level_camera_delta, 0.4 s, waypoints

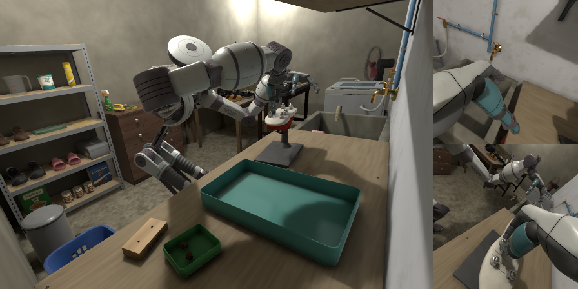R 235 244 977, 0 100 0, 35 0 94, 3, tips 21 41 153, 24 74 155, 9 54 89. L 514 246 1363, 1 68 -73, -100 3 2, 119, tips 21 13 152, 30 -130 154, 6 -130 154. Camera 467, -3 37 93, 100 8 0

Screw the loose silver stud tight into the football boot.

R499499499500541500497t501508498i502491497m500500493 L500500500
